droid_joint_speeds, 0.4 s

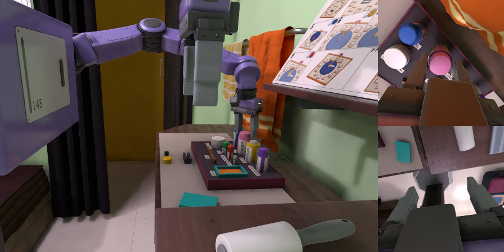R joints 151 46 54 119 -19 -101 89, 390 -167 297, 0 0 -100, 0 -100 0, 94. L joints 113 29 46 70 91 77 -135, 646 267 116, 14 10 -99, 59 -81 0, 48. Torso joints 682. Base. Camera 331 -499 333, 14 96 -25, 99 -14 4

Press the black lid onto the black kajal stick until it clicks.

[0.00, 0.00, 0.00, 0.00, 0.00, 0.00, 0.00, 0.00, 0.28, 0.27, -0.05, 0.45, -0.01, 0.14, 0.19, 0.54, 0.000, 0.000, 0.000, 0.000]
